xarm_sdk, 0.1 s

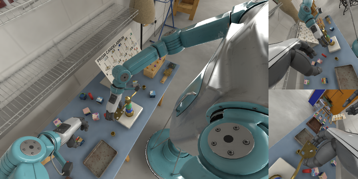R 393 156 224, 0 0 -100, 0 100 0, 54, tips 16 10 125, 24 79 125, 6 79 125. L 401 339 362, 0 0 -100, -34 94 0, 41, tips 15 -19 124, 24 -74 125, 7 -75 125. Base. Camera 145 347 875, 31 -46 -83, -85 -52 -3
right.set_servo_cartesian([393.0, 155.6, 223.8, 180.0, 0.0, -179.9])
right.set_gripper_position(482)
right.move_thumb(16.3, 9.9, 124.5)
right.move_index(23.9, 79.5, 125.3)
right.move_middle(6.4, 79.3, 125.4)
left.set_servo_cartesian([401.3, 339.5, 362.5, -180.0, 0.2, -160.4])
left.set_gripper_position(360)
left.move_thumb(15.0, -18.7, 124.3)
left.move_index(23.7, -74.1, 125.1)
left.move_middle(6.5, -74.6, 125.1)
base.move(0.0, 0.0, 0.0)

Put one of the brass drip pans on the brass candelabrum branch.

right.set_servo_cartesian([393.0, 155.2, 223.1, 180.0, 0.0, -179.9])
right.set_gripper_position(539)
right.move_thumb(16.3, 5.6, 124.4)
right.move_index(23.9, 84.5, 125.3)
right.move_middle(6.4, 84.3, 125.3)
left.set_servo_cartesian([401.6, 339.2, 362.3, -180.0, 0.2, -160.4])
left.set_gripper_position(361)
left.move_thumb(15.1, -18.3, 124.3)
left.move_index(23.6, -73.9, 125.1)
left.move_middle(6.6, -75.2, 125.3)
